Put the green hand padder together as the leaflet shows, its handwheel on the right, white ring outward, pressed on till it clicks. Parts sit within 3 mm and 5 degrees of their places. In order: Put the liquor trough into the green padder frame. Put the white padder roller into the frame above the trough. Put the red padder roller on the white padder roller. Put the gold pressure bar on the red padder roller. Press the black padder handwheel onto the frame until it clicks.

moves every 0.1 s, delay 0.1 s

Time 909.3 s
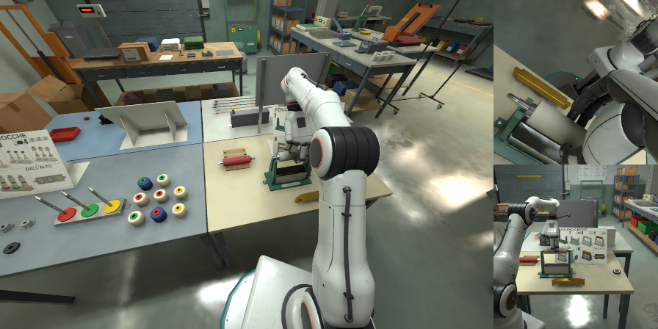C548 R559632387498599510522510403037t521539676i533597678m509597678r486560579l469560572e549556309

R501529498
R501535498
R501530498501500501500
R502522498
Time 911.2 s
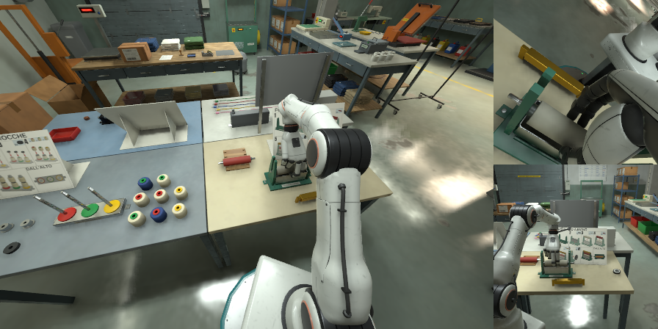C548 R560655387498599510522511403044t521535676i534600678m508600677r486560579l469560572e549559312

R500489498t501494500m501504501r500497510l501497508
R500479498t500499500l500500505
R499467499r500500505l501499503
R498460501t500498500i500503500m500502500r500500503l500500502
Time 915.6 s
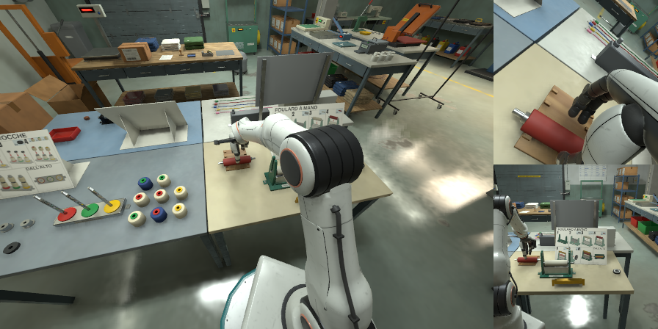C548 R489663413501600499480501598061t521526676i534608678m509607678r486557594l469555584e531549297

R500515499
R501507498
R501502498
R501499499
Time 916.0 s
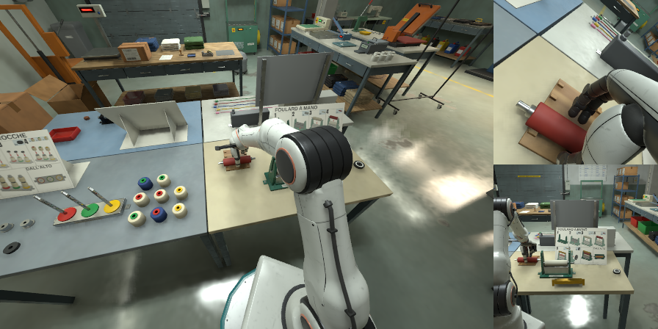C548 R488669413500600500480501598061t521526676i534608678m509607678r486557594l469555584e531550299

hold
Rt500503500i500498500m500497500
Rt500508500i500492500m500492500
Rt500512500i500489500m500488500
Rt500511500i500489500m500489500
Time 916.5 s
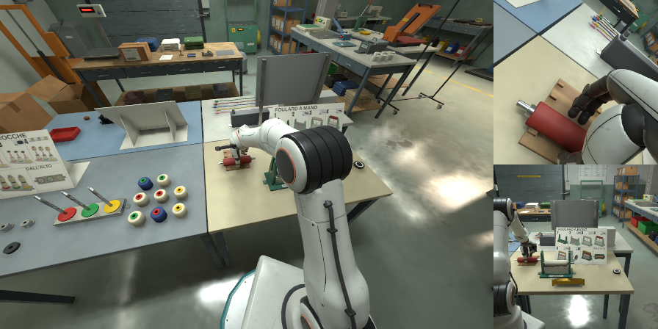C548 R489669413500600500480500598051t522530676i534603678m509602678r486557594l469555584e531550299

Rt500503500i500499500m500498500r500500499l501500500
Rt501512497i499496499m500495498r500500496l501501497
Rt502524493i498490497m499489495l501501496
Rt503531490i498486496m499485494r500500496
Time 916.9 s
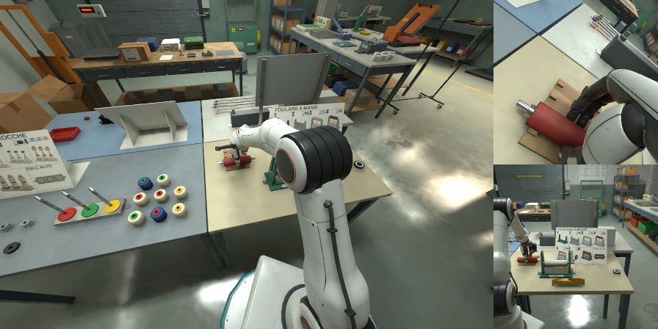C548 R489669413500600500480500598040t522536676i534598678m509597678r486557593l470556584e531550299

Rt503528491r500500496l501501496
Rt503530491i499484496m500483494r500500496
Rr500500496l501501497
Rr500501496l500501497
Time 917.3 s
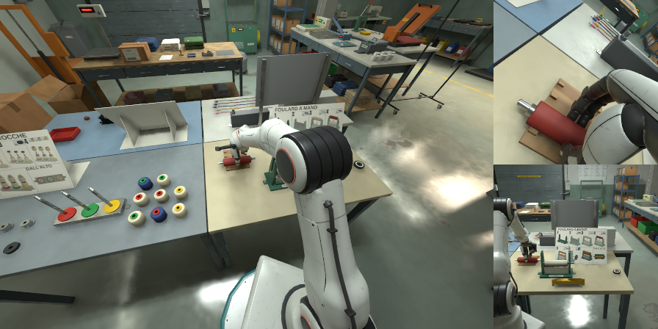C548 R489669413500600500480500598036t522539676i533596677m509596677r486557587l470557578e531550299

Rr500501496l500501497
R500497499
R500490499i498485496r499501496l500501497
R501480499
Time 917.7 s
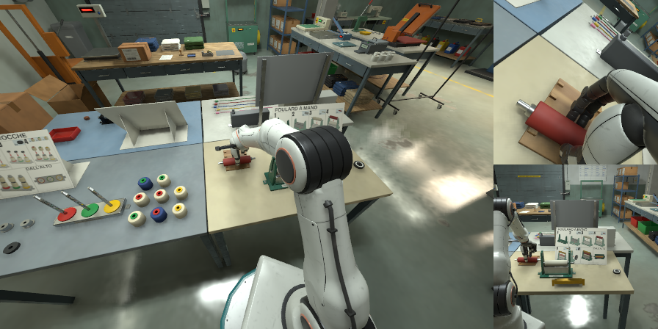C548 R489669413500600500480500598036t522538676i534596677m510596677r486558583l470558575e531550299

R502467498
R505457497r500502498
R514454494
R522455491
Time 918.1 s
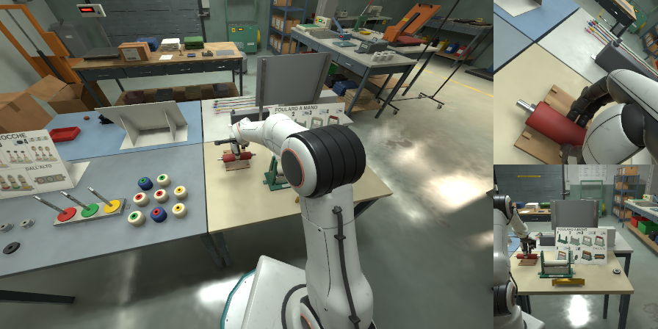C548 R490658413500600500480500598036t522538676i534596677m510596678r486559580l469559573e533546294

R528456489
R531456488
R534457487
R536458486
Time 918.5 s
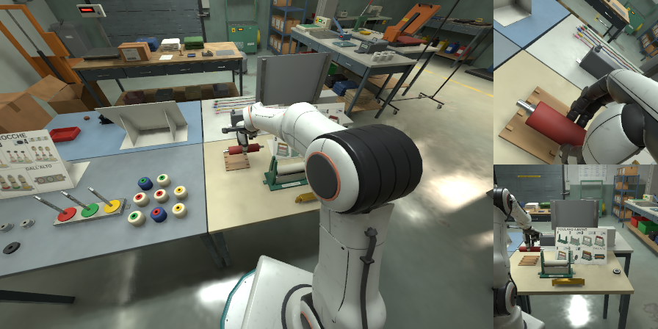C548 R501640409500600500480500598036t522538676i534596677m510596677r486560580l469559573e539539284

R538462485
R541467483
R544472482
R546478482500499499500
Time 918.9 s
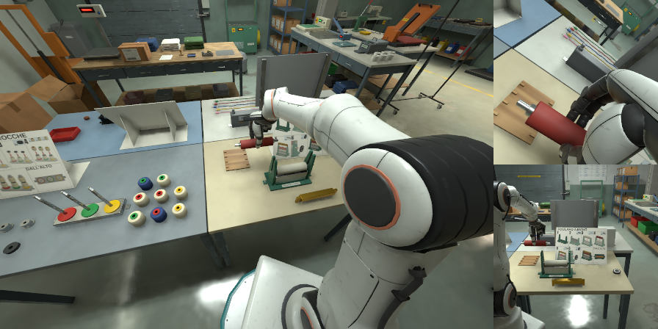C548 R517625403500600500480500598036t522538676i534596677m510596677r486560580l469559573e546534272

R549486482
R550492481
R551497480
R549499481499500500500
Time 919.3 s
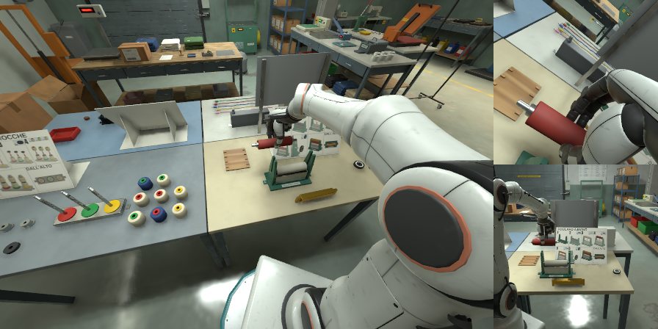C548 R538620395500600501479499598036t522538676i534596677m510596677r486560580l469559573e550531262

R541503484
R532507487
R520510491
R510510495
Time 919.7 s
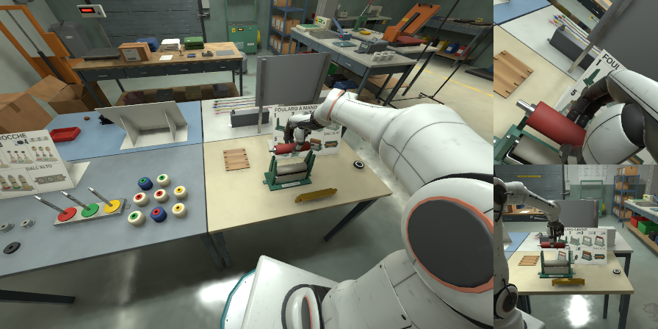C548 R557623388500600500479500598036t522538676i534596677m510596677r486560580l469559573e552531258

R503506498
R501500499
hold
hold
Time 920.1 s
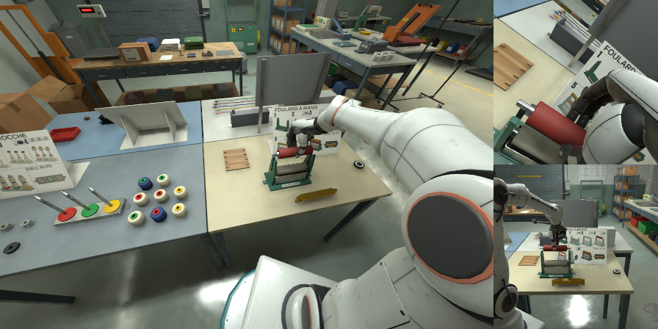C548 R558626387500600500479500598036t522538676i534596677m510596677r486560580l469559573e552531259

R501502497500499499500
R502507496
R501509497
R501510498
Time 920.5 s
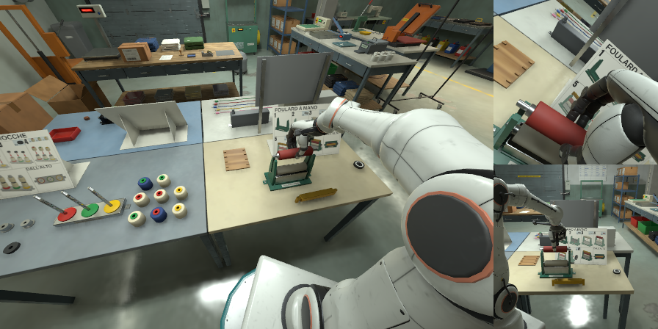C548 R558629387501600500478501598036t522538676i534596677m510596677r486560580l469559573e552531259

R501514499
R501517499
R500518498
R500516498
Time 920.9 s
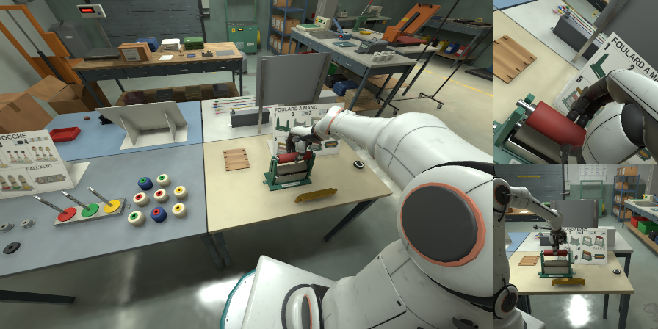C548 R558635387501600499478501598036t522538676i534596677m510596677r486560580l469559573e553531262

R500511498
R501507498
R501505498
R501504498
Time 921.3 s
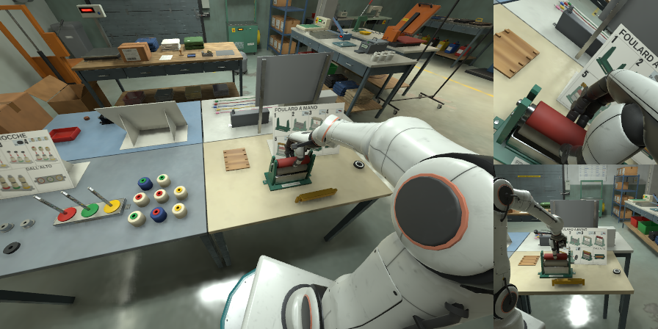C548 R558642387501600500478501598036t522538676i534596677m510596678r486560580l469559573e553532264

R500502498
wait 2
R500500498t501516496i499493498m499492497
R500499498t500501500i500500501m500499500
Rt500499500i500501500m500501500
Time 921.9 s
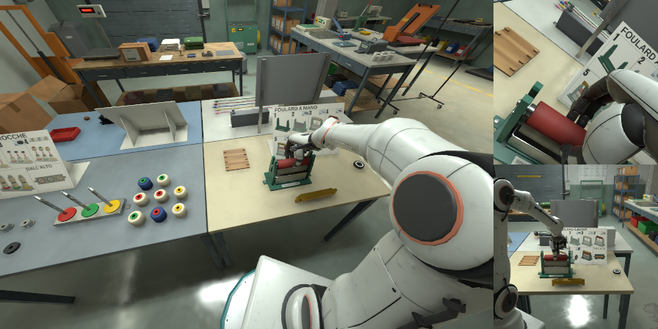C548 R558644387501600500478500598038t522538676i534597678m509597678r486560580l469559573e553532265

Rt500498500i500501500m500501500
Rt500498499i500502499m500502499
Rt500498500i500502500m500502500
Rt500492500i500508500m500507500r500500504l500499502
Rr500498505l501497508
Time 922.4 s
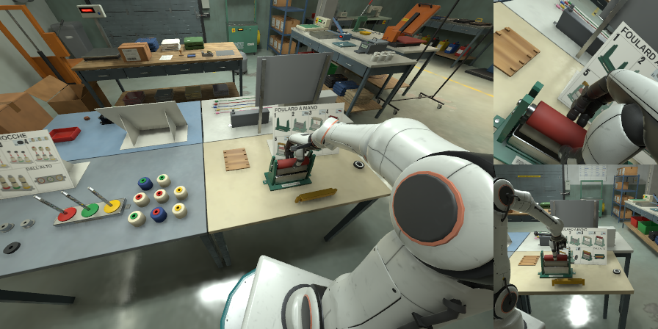C548 R558644387501600500478501598044t522535676i534600678m510600678r486560580l469559573e553532265

Ri500505500r500496506l500499506
R501500499i500500501r500498507l500499503
Ri500499500l500500502
Ri500499500r500500506l500500502
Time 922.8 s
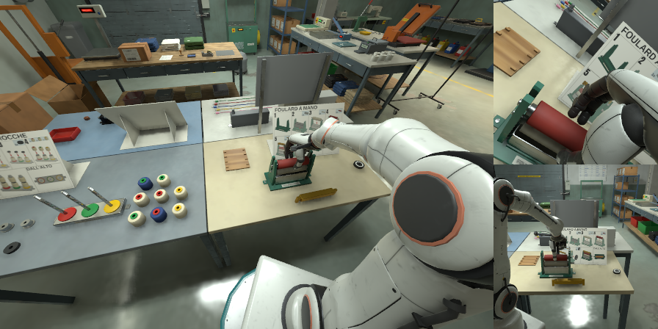C548 R558644387501600500478501598056t522528676i534606678m509605678r486557586l469557579e553532265

R500499499r500500503l500500502
Rr500500503l500500502
R500494499r500500502l501500502
R500486500l501500502
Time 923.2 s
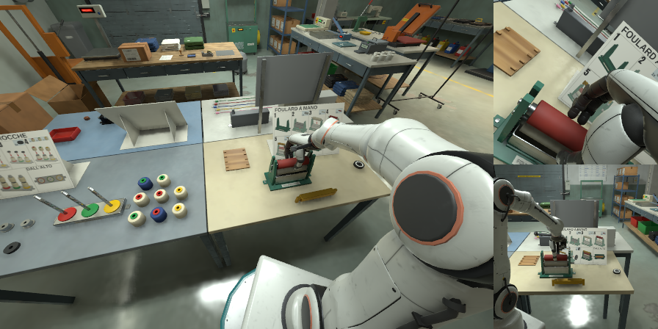C548 R558644387501600500478501598056t522528676i534605678m509606678r486557592l469557582e553532265

R501476499t500504500i500496500m499496500l501499503
R501467495t500507499m499496499r500500499l501499501
R504471483t500501500i500499500m500498500r499500500l500499501
R508484467t500503500i500498500m500498500
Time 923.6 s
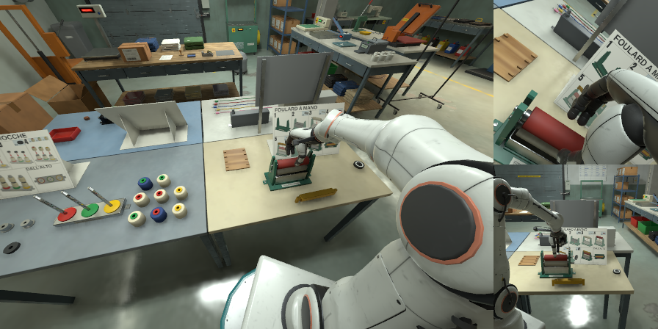C548 R558635386501600500478500598050t522531676i534602678m509603678r486557593l470556584e553531261

R513499456t501513498i499493499m500493499r500501497l500500498
R517508453499499500500t500500501i500499500m500499500r500500501l501500500
R522515456t500509499i500495499m500495499r500501498l501500499
R528520463t499492502i501504501m500503501r500500502l500500502
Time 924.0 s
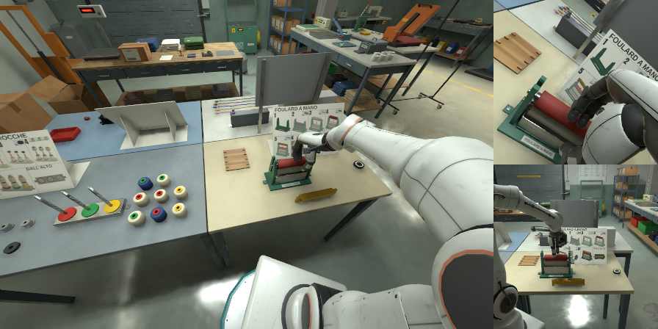C548 R565633367501600501477500597040t522537676i533598678m509599677r486557592l470556583e549530243

R535524473
R540527485
R538530492498499500500i500501500
R532531496m500501500
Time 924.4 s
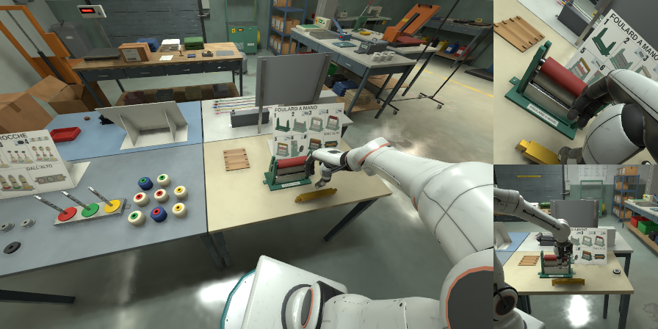C548 R580643358500600500477500597047t521532677i534601678m509600678r486557594l469556585e551530248

R521528497
R510521498
R503513499
hold
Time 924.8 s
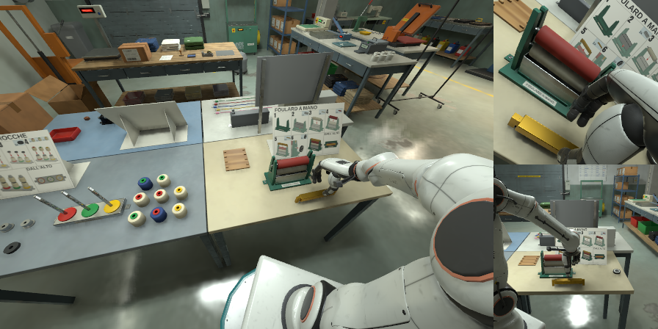C548 R587654357500600499476501597048t521532677i534601678m509601678r486557594l469556585e555530255

hold
R500499499
hold
R500504499
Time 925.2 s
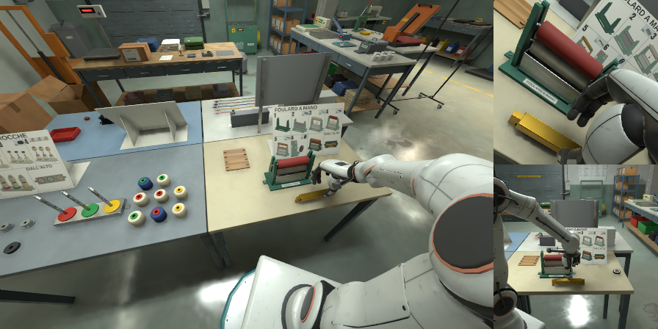C548 R588655357501600499476501597048t521532677i534601678m509601678r486557594l469556585e555530255

R499511499501501500500
R499518499
R499522499
R500522499
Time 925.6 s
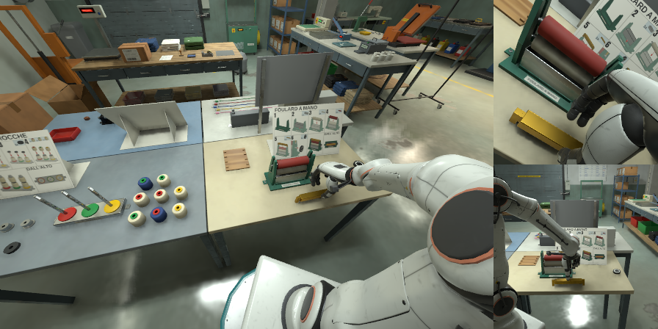C548 R587660357501600500477501597048t521532677i534601678m509601678r486557594l469556585e557531257

R500518499
R500511499
R500504499
hold
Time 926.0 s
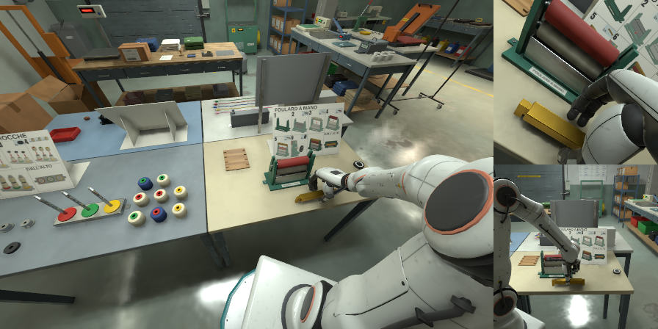C548 R587668357501600500477501597048t521532677i534601678m509601678r486557594l469556585e560532262

hold
Rt500507500i500494500m500494500
Rt500513500i500488500m500489500
Rt500513500i500488500m500488500
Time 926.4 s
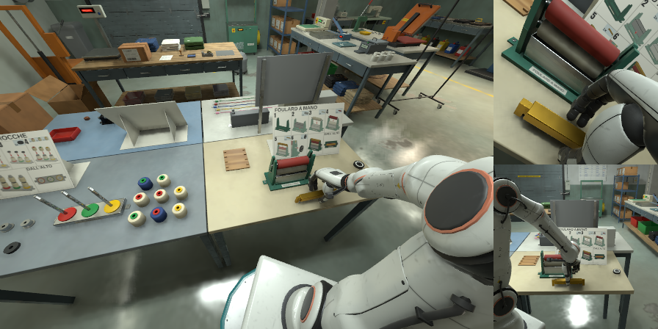C548 R587668357501600500477500597037t521537677i534595678m509596678r486557594l469556585e560532262

Rt500502500i500499500m500499500
Rt501508498i499496499m500497499r500500498l501500498
Rt502519494i498491497m500492496r500500496l501500496
Rt503533489i498482495m499483494r500500496
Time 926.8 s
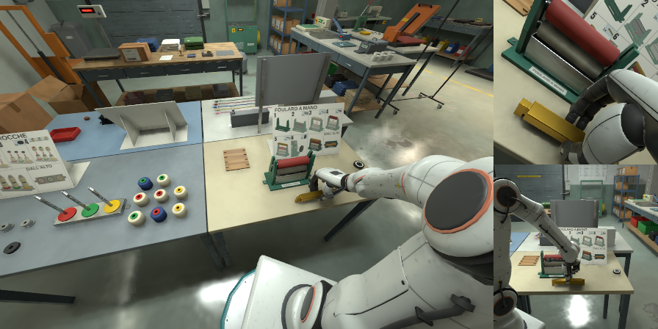C548 R587668357501600500477500597024t522545676i533590678m509591677r486557592l470556583e560532262

Rt503531489i498483495r500500496l501501496
Rr500500496l501501496
Rt503531488r500500496
Rr500501496l500501497
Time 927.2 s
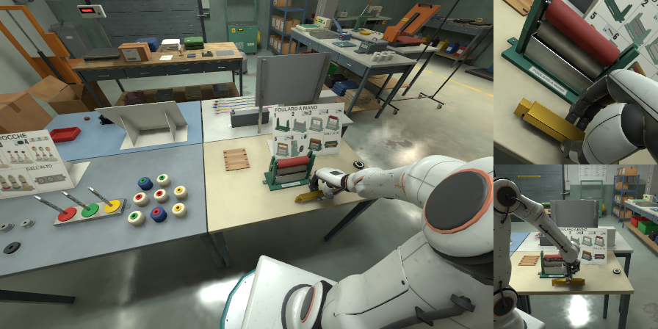C548 R587668357501600500477500597022t522546676i534589678m509589677r486557587l470557579e560532262

Rr500501496l500501497
hold
R500495500m500485494r499501496l500501497
R500487500
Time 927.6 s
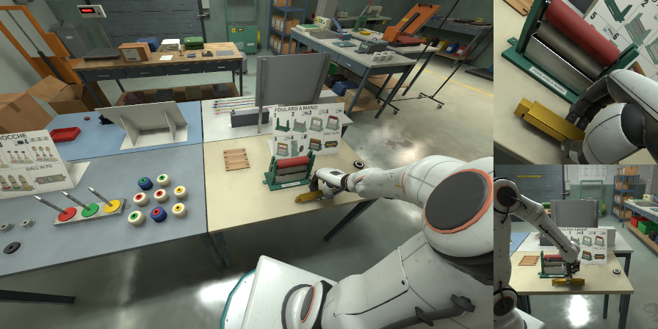C548 R587668357501600500477500597022t522546676i534589678m509590678r486558583l470558575e560532262

R500476500
R499465501t503530489i497483494r500502498l500501498
R496455504
R492451509
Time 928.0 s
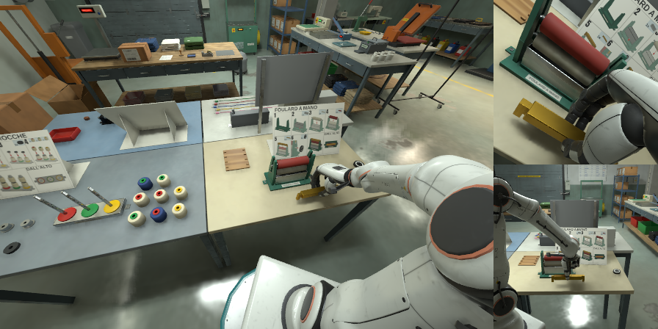C548 R586656357501600500477500597022t522546676i534589678m510590678r486560580l469560572e555530255

R487451513
R484452516
R483451518
R481452519
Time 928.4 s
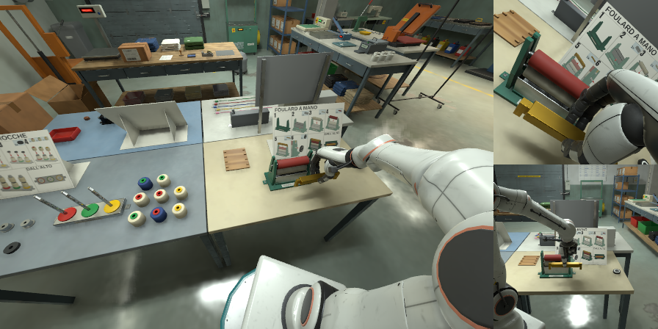C548 R581639363501600500477501597022t522546676i534589678m510590678r486560579l469560572e551530249

R479455521
R476459524
R473465527
R469474530
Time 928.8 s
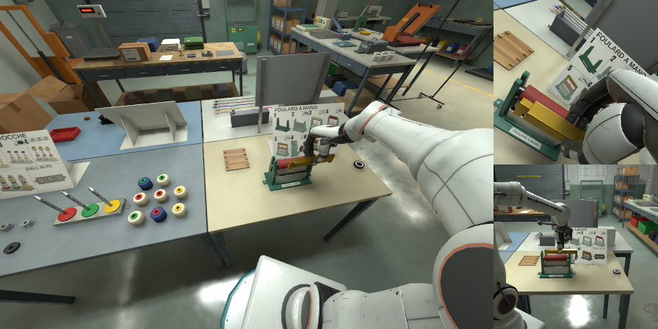C548 R571621373501600499478501597022t522546676i534589678m510590678r486560579l469560572e550530247

R470484530501501501500
R474493526
R482500518
R491506509
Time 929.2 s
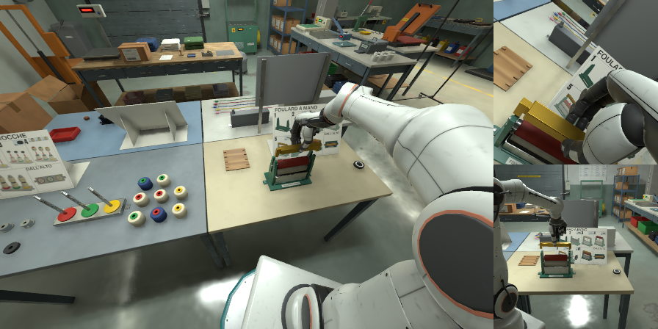C548 R558618386501600499479502598022t522546676i534589678m510590678r486560579l469560572e552530256

R497506502
R501501499
R501497498
hold
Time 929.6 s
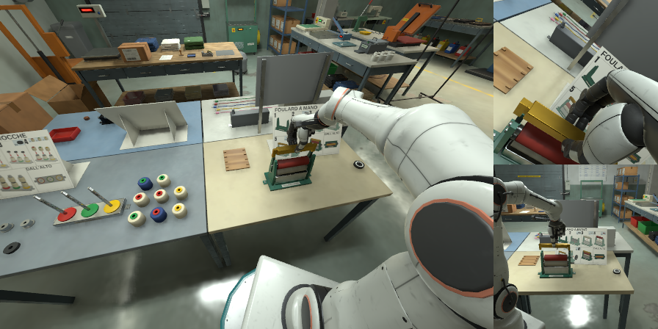C548 R557621387501600499478501598022t522546676i534589678m510590678r486560579l469560572e552531257

hold
R503498497502501498500
R504501496503501497500
R503506496m498484493r499501500
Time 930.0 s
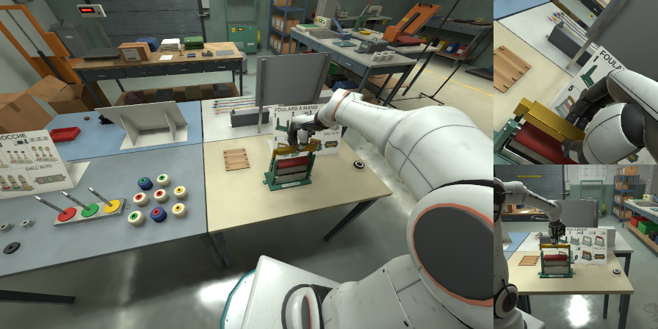C548 R558621387502600501479499598022t522546676i534589678m510590678r486560579l469560572e552530256

R501509498
R501513498
R501513498
R501511498
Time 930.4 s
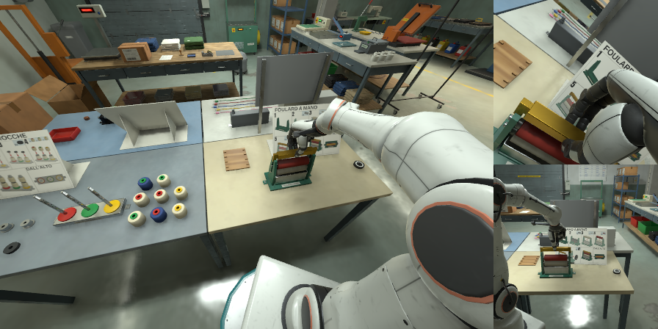C548 R558628386503600502479499598022t521546676i533589678m508590678r485561579l469560572e552530257

R500507498
R500505498
R501504498
hold
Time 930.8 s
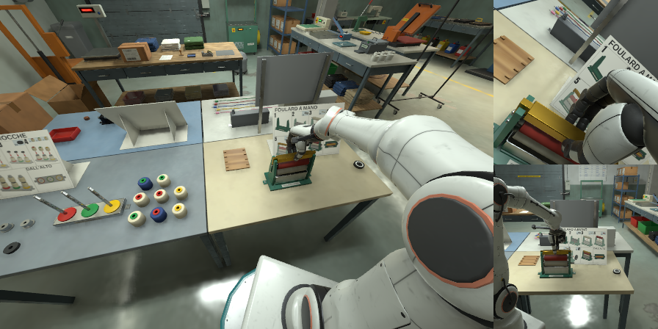C548 R558633386503600502479499598022t521546676i533589678m508590678r485561579l469560572e552531258

hold
hold
R500499499t502523492i498488496m500488494
Rt501508498i499496499m500496498
R500498498t500499500i500501500m500501500
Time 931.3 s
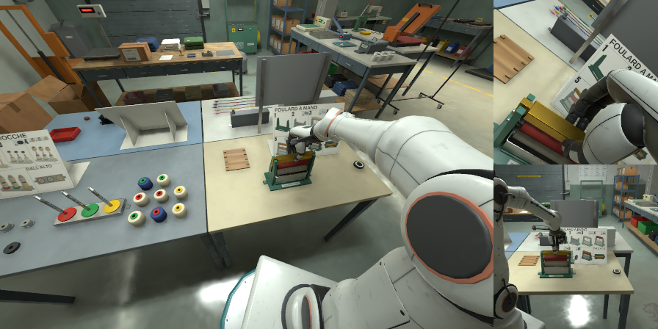C548 R558634387503600502479498598022t521546676i533589678m509590678r485561579l469560572e552531259

Rt500499500i500502500m500501500
Rt500499500i500502500m500502500
Rt500498500i500502500m500502500
Rt500493500i500505500m500505500r500499502l500499502
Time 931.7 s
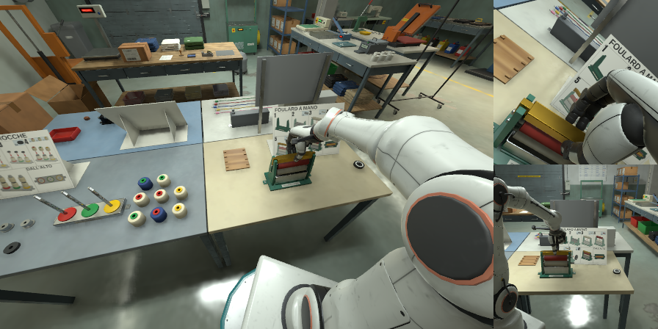C548 R558633387503600502479498598027t521544676i533592678m509592678r485561579l469560572e552531259

Rt500492500i500506500m500506500r501496505
R501494499i500504500m500504500r500497508l501497507
R501485499t500499500i501500500m500499500r500499506l502496506
R507476501t500495500i500504500m500504500r500500504l501498507
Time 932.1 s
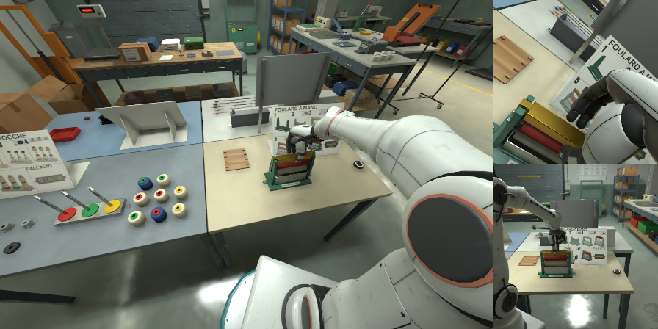C548 R558632387503600502479498598040t521536676i533598678m509598678r486557586l469557577e552531259

R516471503t500490500i500510500m500510500r500500503l501499506
R531477506499500499500t500485500i500515500m500515500r500500503l500501504
R544488509i500511500r500500503l501500503
R550497510500500499500r500500503
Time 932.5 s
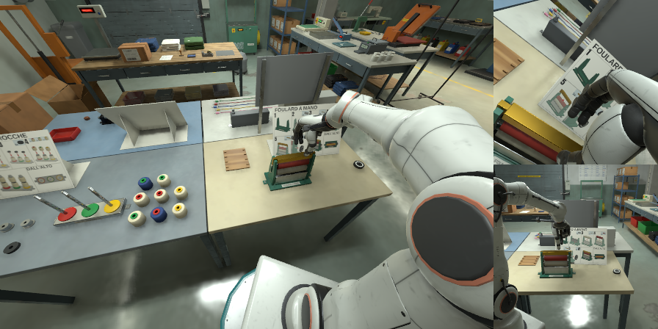C548 R568622389504600502479499598063t521525676i534609678m509609678r486557590l469556583e553531258

R552500510501500498500r500500503
R551503510500500497500
R551505510500501497500
R551508510501501497500
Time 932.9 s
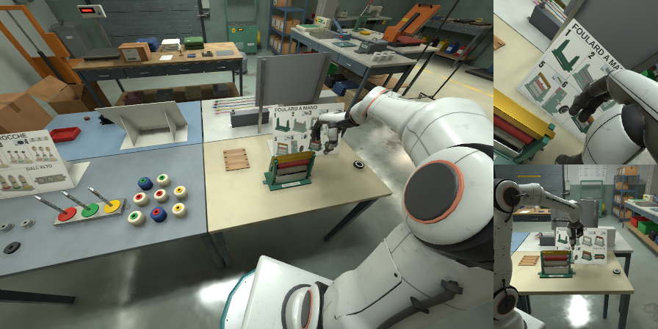C548 R590622394506600502479500598070t521521676i534612678m509612678r486557593l470555584e558533267

R550510510501500497500
R549513509501500497500
R548516509501500497500
R548518509501500497500
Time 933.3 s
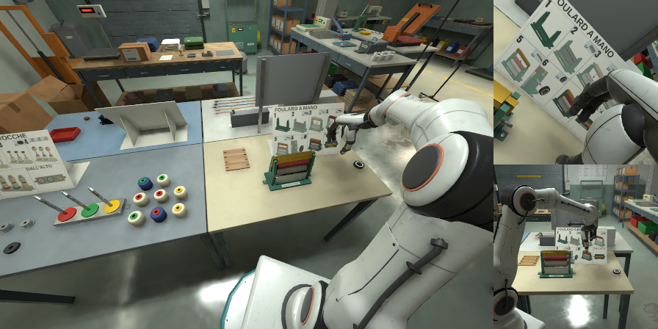C548 R612628398509600502479500598070t521521676i534612678m509612678r486557593l470556584e567537277

R547521509501500497500
R545522509501501497500
R544523509501501497500
R544524509501500497500
